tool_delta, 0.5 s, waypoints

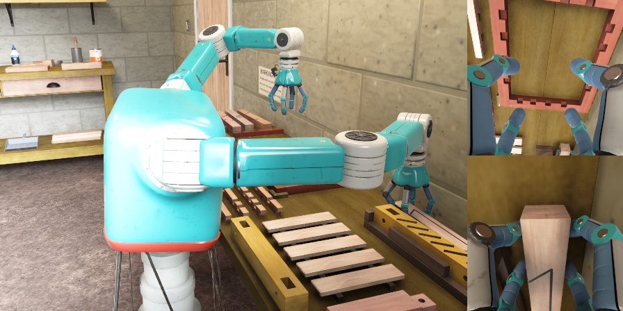R 424 480 1001, 5 100 -1, 86 -4 -51, 51, tips 0 -32 122, 32 0 122, 0 33 123, -32 0 123. L 168 300 1389, 0 100 0, 36 0 93, 71, tips 0 42 124, 42 0 123, 0 -42 123, -42 0 123. Base. Camera 508, 0 31 95, 100 2 0

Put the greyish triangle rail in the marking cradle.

R488497426500500500485t500527486i460500476m500460476r539500477 L500500500500500500501t500500500i500500500m500500500r500500500
